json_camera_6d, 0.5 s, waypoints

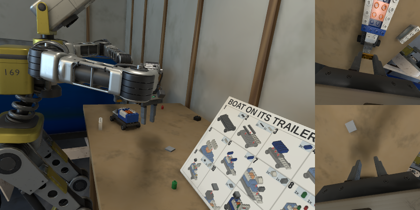R -40 63 924, -8 96 27, -71 14 -69, 37. L -200 -31 1159, -19 89 41, -81 9 -58, 31. Base. Camera 419, 9 -96 -27
{"right": {"position": [-0.040, 0.063, 0.924], "rotation": [0.698, 0.250, -0.671, -0.711, 0.137, -0.690], "gripper": 0.037}, "left": {"position": [-0.200, -0.031, 1.159], "rotation": [0.553, 0.447, -0.703, -0.811, 0.095, -0.578], "gripper": 0.031}, "base": [0.000, 0.000, 0.000]}

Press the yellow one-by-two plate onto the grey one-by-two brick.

{"right": {"position": [-0.040, 0.063, 0.924], "rotation": [0.696, 0.266, -0.667, -0.712, 0.133, -0.690], "gripper": 0.037}, "left": {"position": [-0.199, -0.015, 1.164], "rotation": [0.554, 0.447, -0.703, -0.811, 0.095, -0.578], "gripper": 0.021}, "base": [0.000, 0.000, 0.000]}
